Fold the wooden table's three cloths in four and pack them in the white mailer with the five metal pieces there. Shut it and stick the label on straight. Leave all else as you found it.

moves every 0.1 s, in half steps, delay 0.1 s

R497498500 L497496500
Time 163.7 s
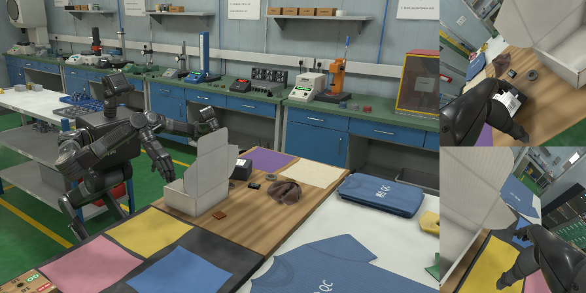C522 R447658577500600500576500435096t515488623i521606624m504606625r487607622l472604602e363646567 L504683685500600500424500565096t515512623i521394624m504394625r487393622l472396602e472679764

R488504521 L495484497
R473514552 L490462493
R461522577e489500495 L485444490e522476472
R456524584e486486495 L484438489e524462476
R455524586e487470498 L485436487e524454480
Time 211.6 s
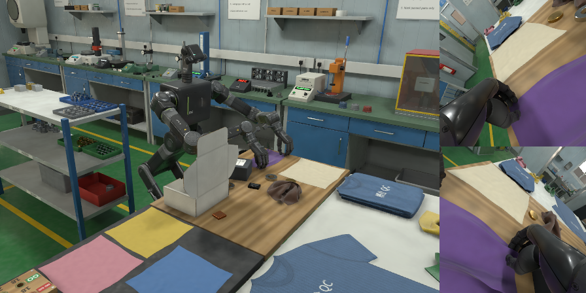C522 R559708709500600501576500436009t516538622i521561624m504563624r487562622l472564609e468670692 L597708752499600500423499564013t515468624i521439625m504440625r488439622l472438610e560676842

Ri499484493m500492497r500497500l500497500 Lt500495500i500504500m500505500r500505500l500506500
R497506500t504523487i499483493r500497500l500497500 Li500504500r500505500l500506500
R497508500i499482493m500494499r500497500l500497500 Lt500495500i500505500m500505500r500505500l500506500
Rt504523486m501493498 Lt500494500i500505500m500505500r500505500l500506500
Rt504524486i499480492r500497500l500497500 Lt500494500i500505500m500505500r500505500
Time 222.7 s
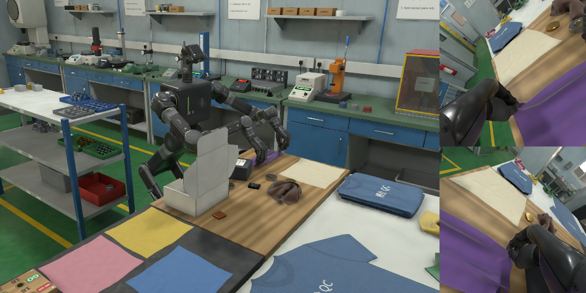C522 R558701710499600501576501436000t516549620i523556626m503555625r487550622l472551609e469667691 L594700751499600500424499565000t512457624i521452625m501449625r487453622l472451609e561674841

R497472500 L497474500
R496468502 L496470502
R495464504 L495468504501500498500
R494464505 L494468505
R492468504 L494468505
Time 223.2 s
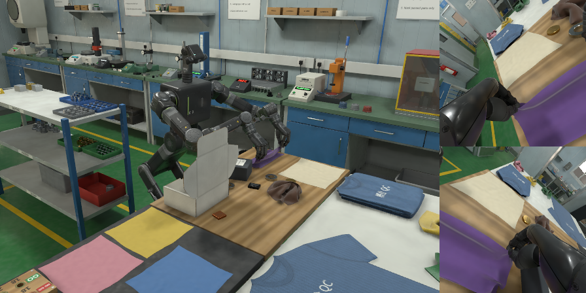C522 R558694710500600501576501436000t516549620i523556626m503555625r487550622l472551609e470665691 L593694752500600500424499565000t512457624i521452625m501449625r487453622l472451609e562673841

R492468504498500499500 L492468504
R492468504 L491468506
R491468506 L488470506
R487470508 L486470510
R485472511 L483472510
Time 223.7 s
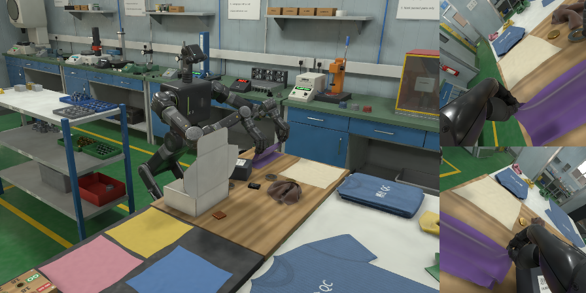C522 R557687712500600500576500435000t516549620i523556625m503555625r487550622l472551609e471662690 L592688754500600501424499565000t512457624i521452625m501449625r487453622l472451609e563670841

R482472512e502486494 L482470512
R481472513e502476490 L482472512
R482476512e500472486 L485476511
R486484510e501476488 L486482510
R492490504
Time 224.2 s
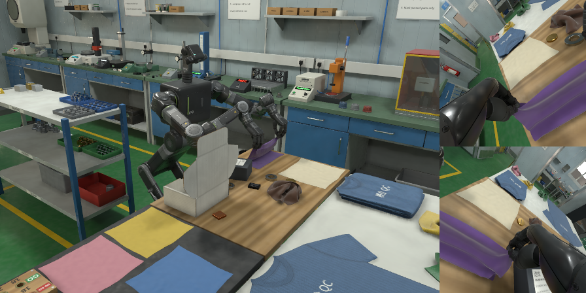C522 R553681715500600500576500436000t516549620i523556625m503555625r487550622l472551609e471658688 L588682756500600500424500565000t512457624i521452625m501449625r487453622l472451609e564668842

hold
hold
hold
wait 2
R492492504e500492497 L492490504
R486486510e499482492 L486484510
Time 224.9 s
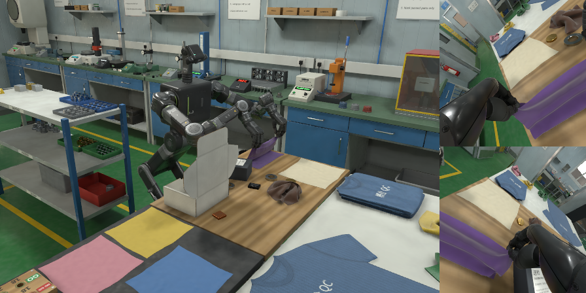C522 R553681715500600500576500435000t516549620i523556625m503555625r487550622l472551609e471657688 L588681757500600501424499565000t512457624i521452625m501449625r487453622l472451609e564668842

R478478514e499470487 L480478515
R473478518e499466484 L475478519498498499500
R472480519e499464484 L473478521
R472484519e498474489 L473482521
R472490522 L472488519
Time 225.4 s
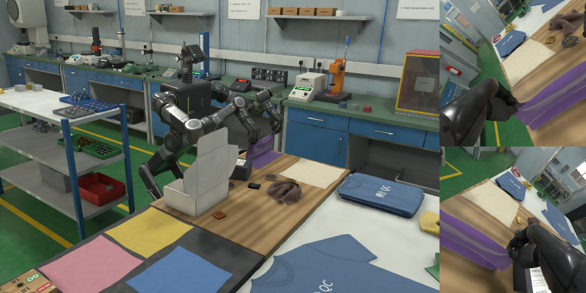C522 R548677719500600500576500435000t516549620i523556626m503555625r487550622l472551609e471650685 L583677761500600500423500564000t512457624i521452625m501449625r487453622l472451609e564667845

R472494522 L471494521
R470498523 L470498523
R470498523e498492496 L470500523
R470502523e497478491 L470502523
R471502521e497468491 L471502521
